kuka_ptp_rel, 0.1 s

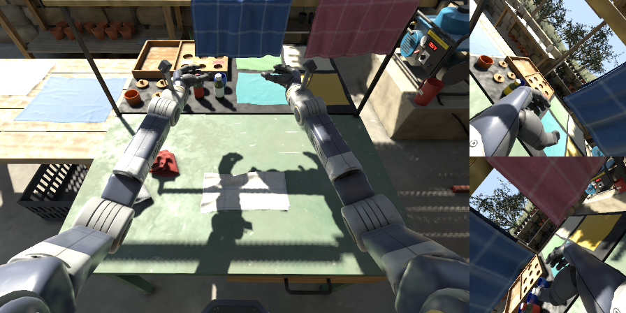R joints 14 49 -35 51 17 -14 101, 800 -120 1062, 66 74 -12, 73 -67 -13, 50, tips 15 15 124, 21 79 125, 4 79 126, -13 80 121, -28 81 109. L joints 11 48 -32 53 13 -15 102, 796 105 1064, 66 -74 -12, -73 -67 13, 50, tips 15 -14 124, 21 -79 125, 4 -79 125, -13 -80 122, -28 -81 110. Torso joints 641. Base. Head 0 52. Camera 110 0 1495, 61 0 -79, 0 -100 0

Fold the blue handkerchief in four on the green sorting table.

R: PTP_REL {A1 0.10, A2 0.27, A3 0.12, A4 0.68, A5 0.12, A6 -0.89, A7 -0.07}
L: PTP_REL {A1 0.07, A2 0.26, A3 0.08, A4 0.61, A5 0.13, A6 -0.82, A7 -0.07}
